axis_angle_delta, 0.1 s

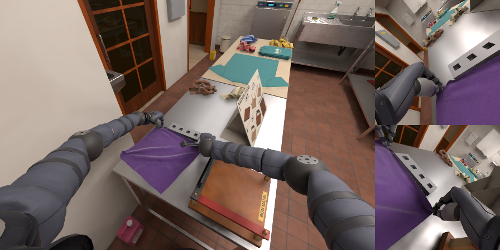R 632 59 32, 17 2 -99, 98 11 17, 0, tips 13 43 125, 20 51 126, 6 45 63, -10 43 56, -22 42 51. L 740 339 28, 23 -6 -97, -94 23 -24, 0, tips 16 -39 126, 19 -51 126, 6 -45 63, -10 -43 56, -22 -42 50. Base. Head 14 45. Camera 130 20 693, 69 17 -71, 24 -97 0

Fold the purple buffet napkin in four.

right position: -0.1 0.0 1.3; gripper: 0.0; thumb: 0.3 1.3 -0.5; index: -0.1 -1.4 -0.6; middle: 0.0 0.0 0.0; ring: 0.0 0.0 0.0; little: 0.1 0.0 0.0
left position: -0.6 0.2 1.5; rotation: -0.04 -0.04 -1.00 0.9; thumb: 0.1 -1.8 -0.6; index: 0.1 1.5 -0.6; middle: 0.0 0.0 0.0; ring: 0.0 0.0 0.0; little: 0.0 0.0 0.0
base: 0.0 0.0 0.0
